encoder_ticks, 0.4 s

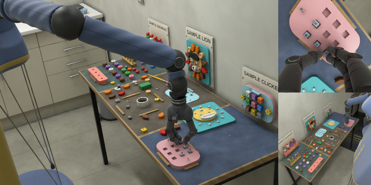R joints 80 97 -113 74 -58 9 -42, 341 -1015 840, -1 0 -100, -37 93 0, 8, tips 0 -16 175, 15 15 177, -15 15 177. Torso joints 821. Base. Camera -620 -1880 1735, 59 67 -45, 71 -70 -11
2955,3151,765,2890,1383,2152,1569,8,0,-16,175,15,15,177,-15,15,177,821,0,0,2048

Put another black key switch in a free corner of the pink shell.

2977,3155,756,2891,1371,2146,1565,14,0,-19,176,15,18,178,-15,16,178,822,0,0,2048
